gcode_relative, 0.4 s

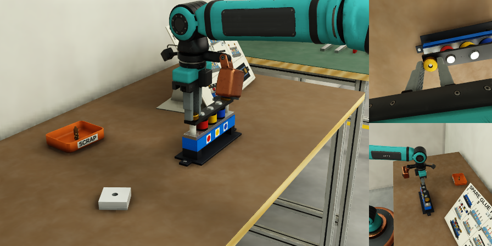R 546 -206 123, 0 0 -100, -22 -98 0, 27. Camera 205 878 573, 29 -87 -39, -95 -31 -1

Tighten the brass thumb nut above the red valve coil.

G91 G1 X0.0 Y0.0 Z0.0 A0.0 B0.0 C-0.1 S36.8
